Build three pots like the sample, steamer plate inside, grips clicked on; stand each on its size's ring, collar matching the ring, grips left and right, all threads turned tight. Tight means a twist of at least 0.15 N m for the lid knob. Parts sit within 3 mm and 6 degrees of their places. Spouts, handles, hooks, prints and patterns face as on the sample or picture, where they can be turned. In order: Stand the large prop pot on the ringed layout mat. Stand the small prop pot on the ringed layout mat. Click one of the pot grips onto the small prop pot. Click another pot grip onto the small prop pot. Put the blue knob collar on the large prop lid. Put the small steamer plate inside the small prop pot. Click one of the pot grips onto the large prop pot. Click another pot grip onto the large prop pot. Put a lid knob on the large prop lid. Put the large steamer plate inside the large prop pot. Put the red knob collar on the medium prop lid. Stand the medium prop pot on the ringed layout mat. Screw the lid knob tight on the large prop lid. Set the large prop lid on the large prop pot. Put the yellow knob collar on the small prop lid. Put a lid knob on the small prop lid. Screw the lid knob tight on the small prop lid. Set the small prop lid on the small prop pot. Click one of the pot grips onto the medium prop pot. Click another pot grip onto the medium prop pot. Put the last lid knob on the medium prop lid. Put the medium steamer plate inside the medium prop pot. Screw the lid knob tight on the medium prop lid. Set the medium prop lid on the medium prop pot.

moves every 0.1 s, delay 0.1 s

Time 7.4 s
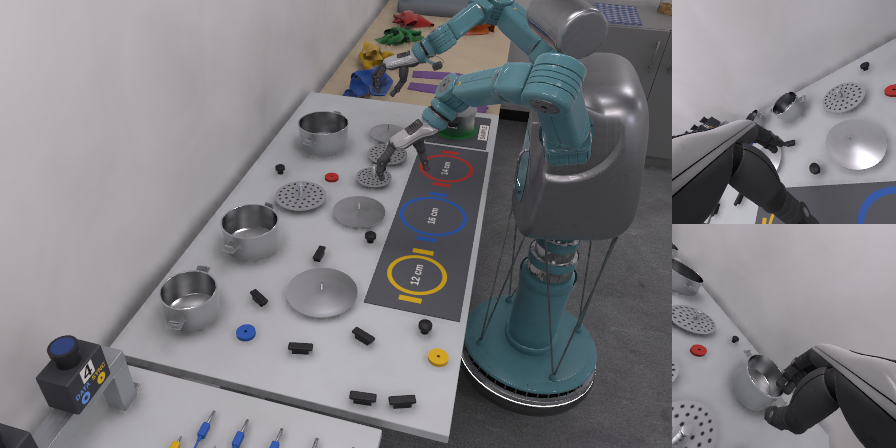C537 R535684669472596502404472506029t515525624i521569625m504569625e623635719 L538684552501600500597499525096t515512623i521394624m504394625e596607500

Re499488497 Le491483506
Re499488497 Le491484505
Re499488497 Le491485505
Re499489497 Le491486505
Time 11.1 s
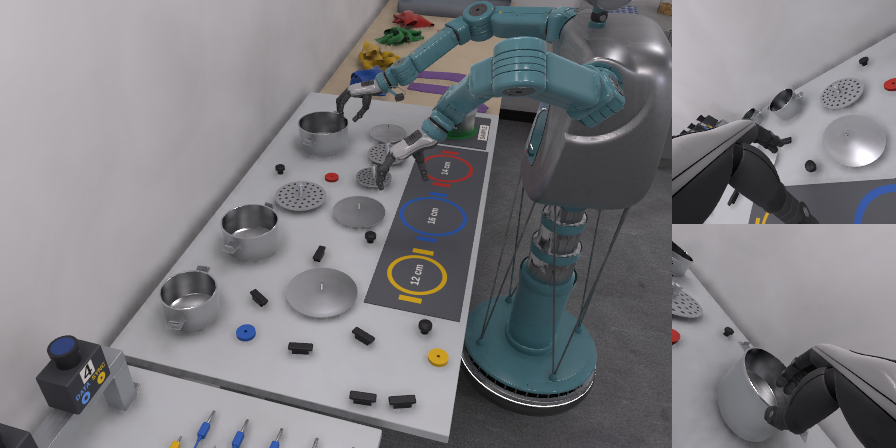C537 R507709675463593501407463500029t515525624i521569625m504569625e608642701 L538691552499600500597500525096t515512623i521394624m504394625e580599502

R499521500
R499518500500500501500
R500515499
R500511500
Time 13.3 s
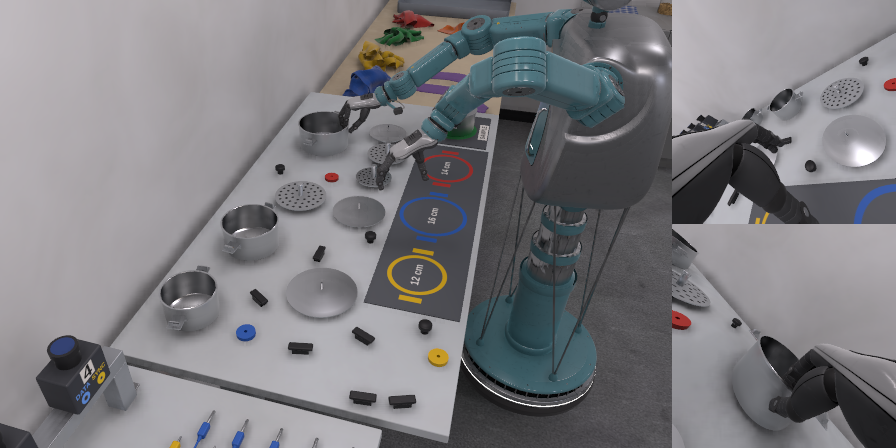C537 R507719674462593500407462501002t515537625i521554626m504554626e608651698 L538691552499600500597500525096t515512623i521394624m504394625e580599502

Rt502516494i499487496m500496497
Rt502517494
Rm500496497
hold
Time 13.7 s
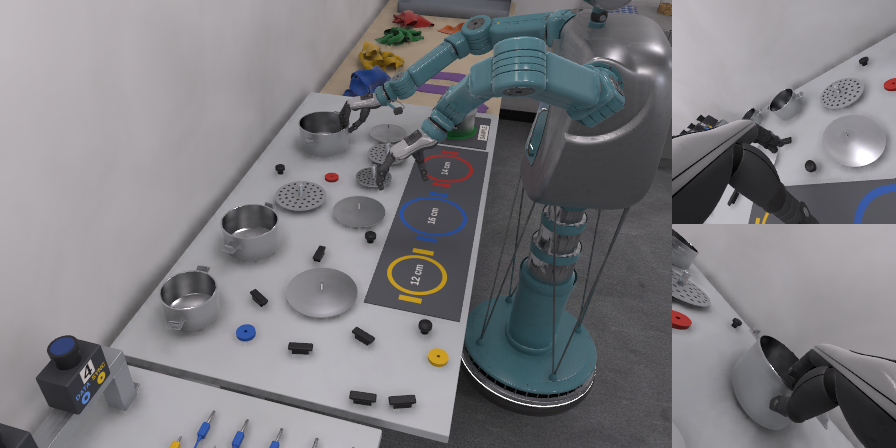C537 R507719674462593500407462501000t515538624i521551626m504554625e608651698 L538691552499600500597500525096t515512623i521394624m504394625e580599502

R500500500m501495497
Rt502517494
hold
R500499500t503518493i498489495m500494497
R500494500i498488495
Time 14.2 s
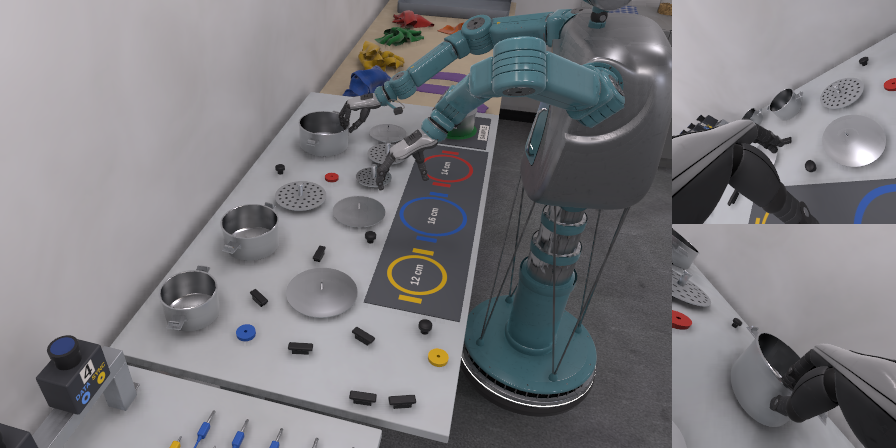C537 R507719674463593500407463501000t515539624i521551626m505554625e608651698 L538691552500600500597500525096t515512623i521394624m504394625e580599502

R501488501
R508481502500498501500t503520492i500487495e506483514
R519477503500496501500t504522491i500486494m500493496
R532475505500495500500
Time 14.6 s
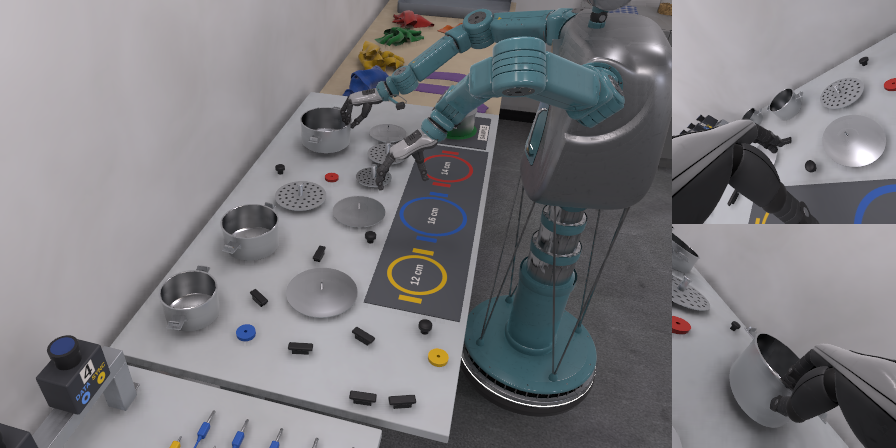C537 R509714675463593500407463499000t514538624i522551626m504554625e609647701 L538691552500600500597500525096t515512623i521394624m504394625e580599502

R542477507500495500500i496487494
R548480508499494501500i495489495m501491496
R550481508499493501500
R551483508500493500500e543485530
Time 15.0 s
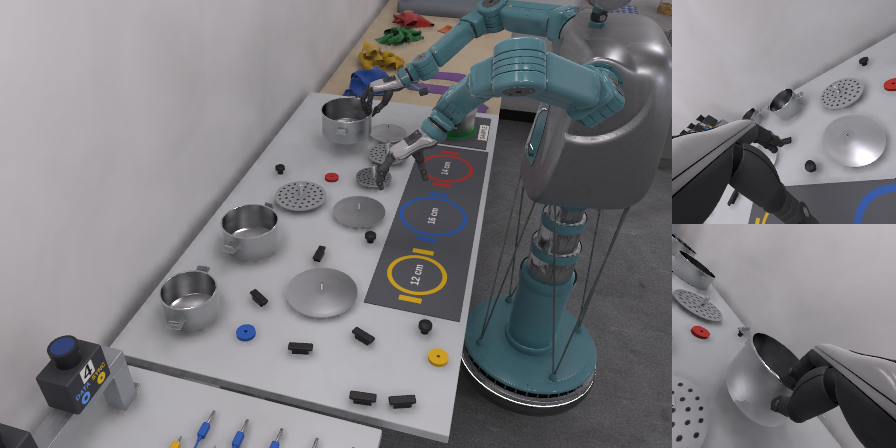C537 R527705678463593496408463492000t513538624i521550625m504555625e621640715 L538691552500600500597500525096t515512623i521394624m504394625e580599502

R550484507500494500500e542486525
R546487506500494500500e542490521
R539489506499495500500e538493516
R528492505499496500500t506522491m500491495e528495510
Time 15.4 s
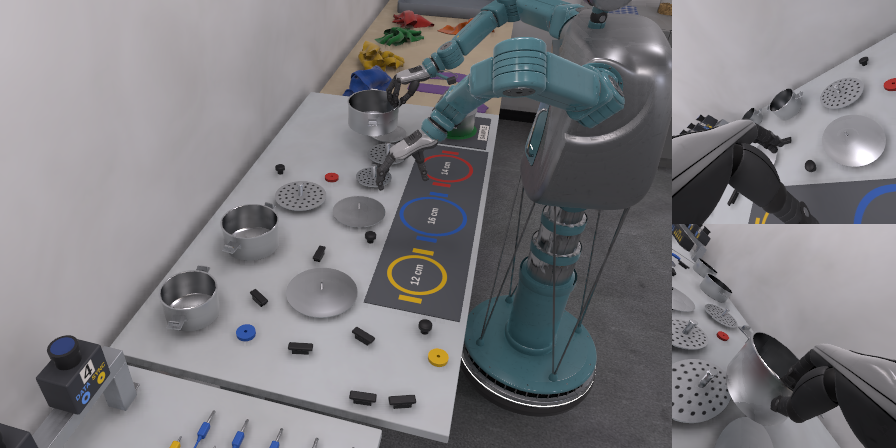C537 R547699680464593494408463484000t513538624i521550625m505555625e639635726 L538691552500600500597500525096t515512623i521394624m504394625e580599502

R517495503e518496506
R508498501e508500502
Re503500501
hold
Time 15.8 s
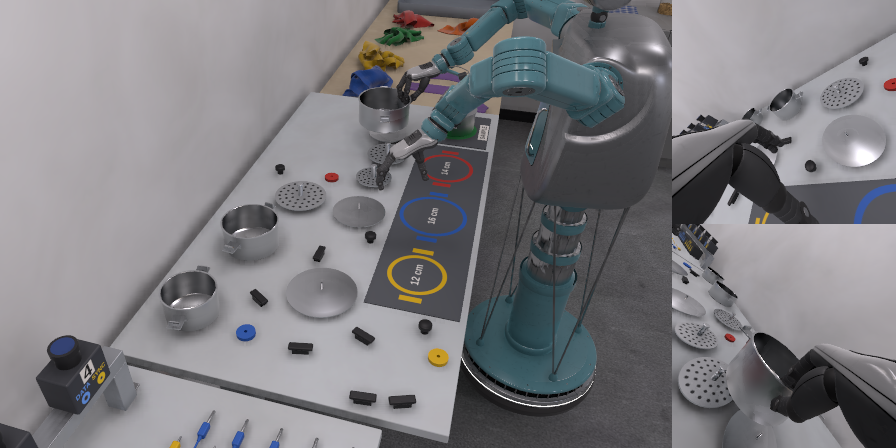C537 R554698681464593492409463482000t514538624i521550625m505555625e647633729 L538691552500600500597500525096t515512623i521394624m504394625e580599502

hold
R500499500500500501500
B500504499
B499511497
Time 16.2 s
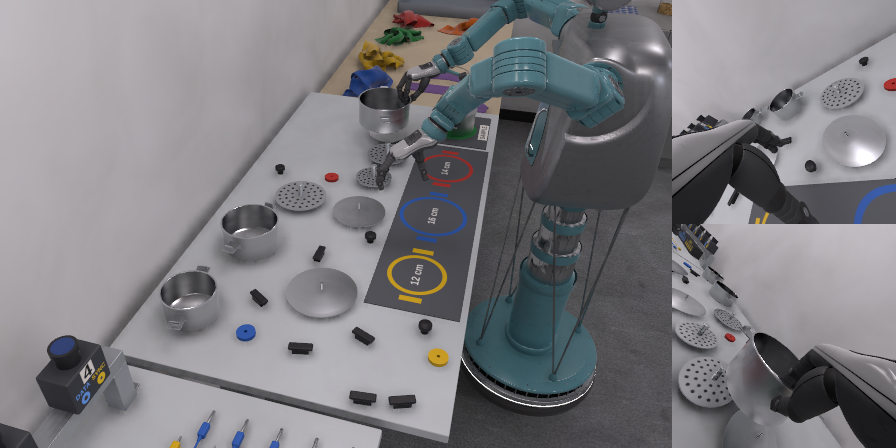C537 R554698681464593492409463482000t514538624i521550625m505555625e647633729 L538691552499600500597500525096t515512623i521394624m504394625e580599502

B499520494
Rt507522491 B498528492
R500498498 B498535490
B497542488
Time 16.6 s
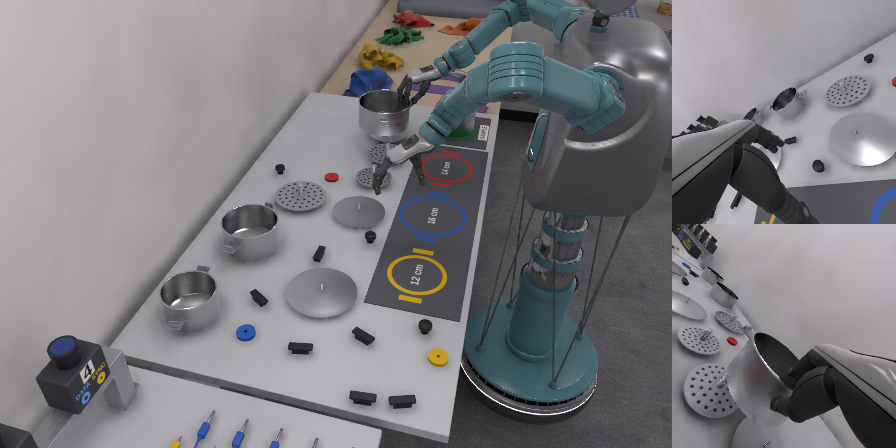C537 R553698674464593493409463483000t514538624i521550625m505554625e648633721 L535691545500600500597500523096t515512623i521394624m504394625e577599496

B497548486
B497553484
B497558482
B497563481
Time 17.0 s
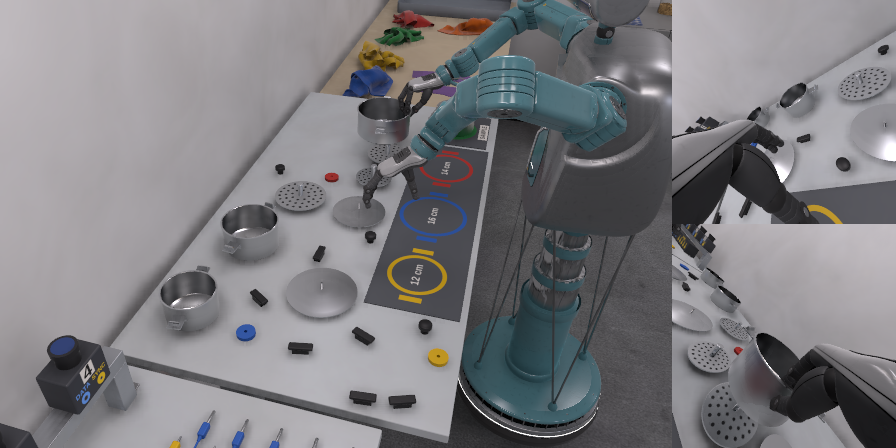C537 R552698658463593495408463488000t515538624i521550625m505554625e649633702 L529691530499600500598500519096t515512623i521394624m504394625e568599480

B497567481
R500499499500500501500 B496569480
B496570479
B497571479
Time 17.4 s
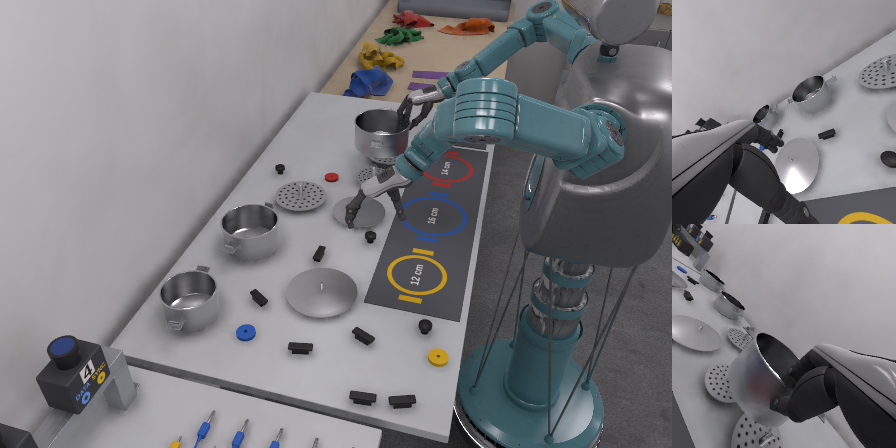C537 R550698636463593497407463493000t515538624i521550625m505554625e649633675 L518691509500600500599500513096t515512623i521394624m504394625e555599457

B497570480
B496569480
B496567480
B497564481
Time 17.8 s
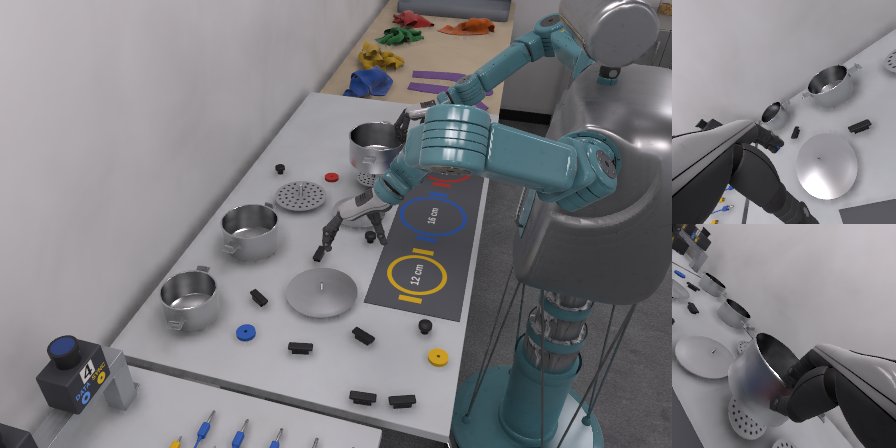C537 R545698613463593499407463499000t515538624i521550625m505554625e647633646 L506691489500600500600500507096t515512623i521394624m504394625e540599435

B497560482
B497556484
Ri499489496m500491495 B497550485
B497544487
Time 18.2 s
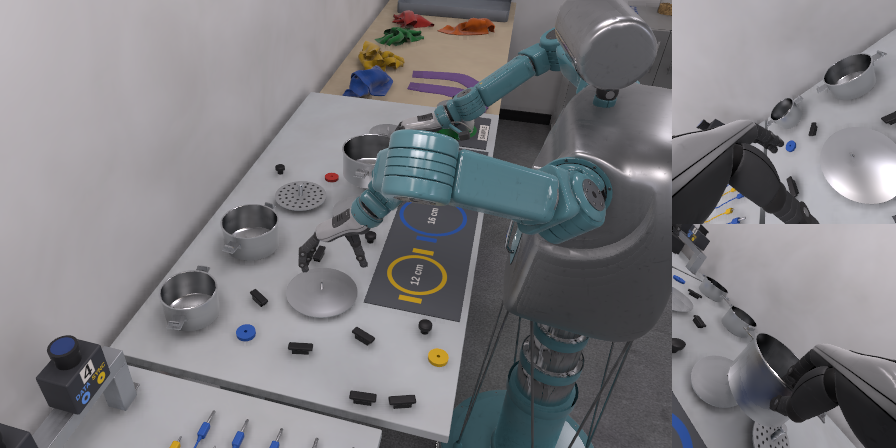C537 R541698594463593501407463504000t515538624i521550625m505554625e644633621 L495691472500600500600500501096t515512623i521394624m504394625e525599416

B498537489
B498530491
B499522494
B499514496
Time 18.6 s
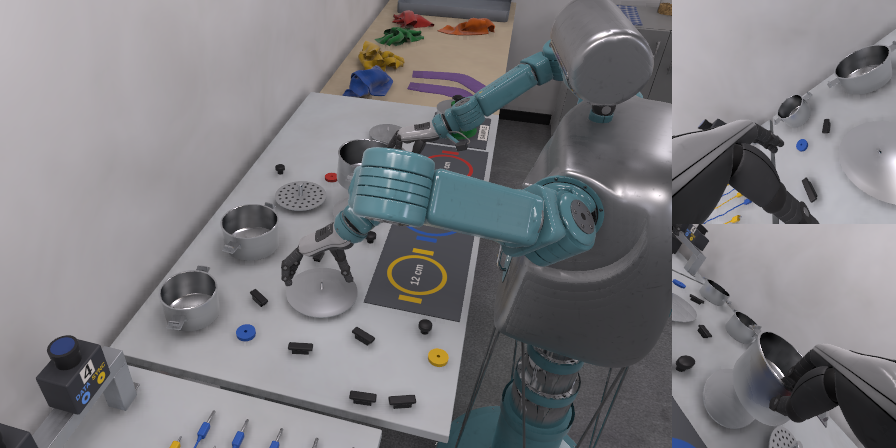C537 R538698583463593503407463507000t515538624i521551626m505553625e641633605 L488691463500600500600500498096t515512623i521394624m504394625e516599404

B500506498
hold
hold
hold
